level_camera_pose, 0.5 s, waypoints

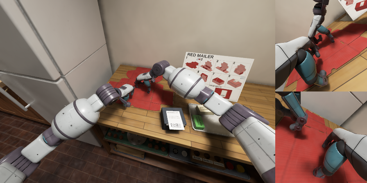R 37 571 616, 0 100 1, -82 -1 57, 59, tips 20 3 152, 20 111 154, 9 54 89. L -55 541 482, 8 97 22, -37 23 -90, 35, tips 23 -20 140, 23 -96 141, 8 -54 93. Base. Head -2 44. Camera 593, 0 70 72, 100 0 0
R509643404500600501418499557059t500500500i500500500m500500500 L486635370508597522463523410035t500500500i500500500m500500500 B500500500 E500500

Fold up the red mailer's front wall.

R510648404500600500418500557057t501502500i501499501m500500502 L486643370506599515462516409034t500498499 E503499
